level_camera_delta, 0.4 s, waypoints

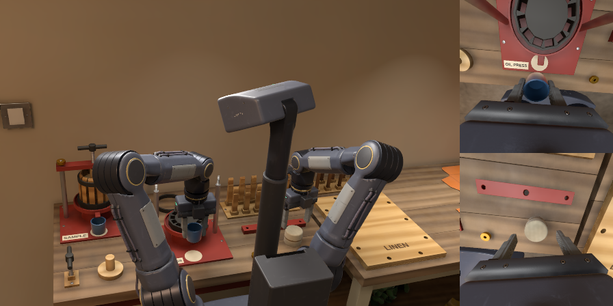R 280 905 1292, 0 100 0, 88 0 48, 82. L -43 872 1158, -1 100 0, 96 1 30, 46. Base. Camera 988, 3 46 89, 100 -7 0

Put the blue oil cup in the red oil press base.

R500500500 L508569501500500499494 B500500500
